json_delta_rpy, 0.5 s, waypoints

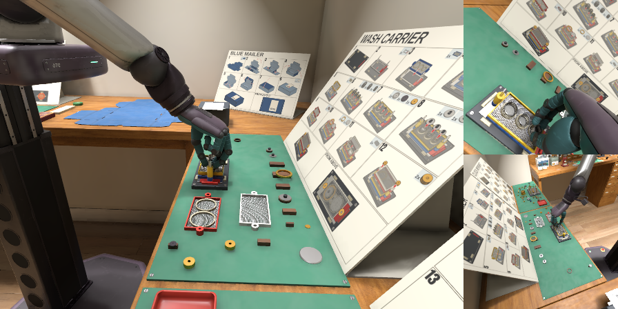R 517 -24 933, 0 0 -100, 95 32 0, 9, tips 15 35 125, 23 58 125, 6 60 126, -10 43 56, -22 42 51. Base. Camera 690 -547 1186, -21 89 -39, 97 24 3

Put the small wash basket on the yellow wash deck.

{"arm": {"position": {"x": 0.3, "y": 0.7, "z": -6.2}, "rotation": {"roll": -0.2, "pitch": -0.2, "yaw": 0.0}, "grip": 0.00, "thumb": {"thumb_x": 0.3, "thumb_y": 9.9, "thumb_z": -3.0}, "index": {"index_x": -0.4, "index_y": -3.4, "index_z": -1.0}, "middle": {"middle_x": -0.4, "middle_y": -6.1, "middle_z": -2.4}, "ring": {"ring_x": -0.1, "ring_y": 0.2, "ring_z": -0.1}, "little": {"little_x": 0.7, "little_y": -0.8, "little_z": 0.7}}, "base": {"forward": -0.2, "left": 0.0, "turn_left": 0.0}}
